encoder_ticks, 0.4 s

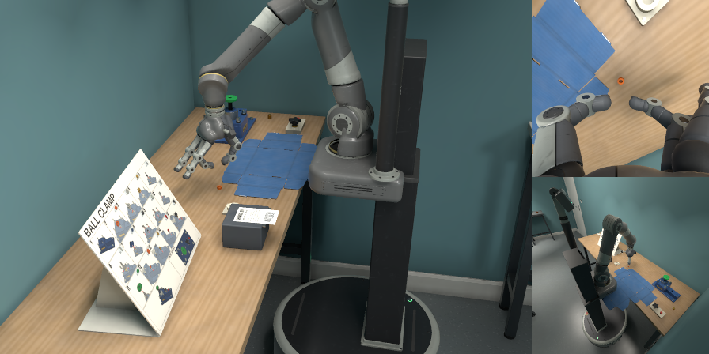R joints 18 13 37 124 -25 55 -35, 460 116 82, 0 -1 -100, 69 73 -1, 27, tips 0 -26 158, 30 124 157, 0 24 160, -30 124 157. Torso joints 665. Base. Camera -110 1823 953, 21 -87 -45, -97 -23 -1
2255,2192,2474,3458,1761,2668,1651,27,0,-26,158,30,124,157,0,24,160,-30,124,157,665,0,0,2048

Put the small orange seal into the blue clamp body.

2236,2224,2462,3471,1748,2620,1697,27,0,-26,158,30,124,157,0,24,160,-30,125,157,665,0,0,2048
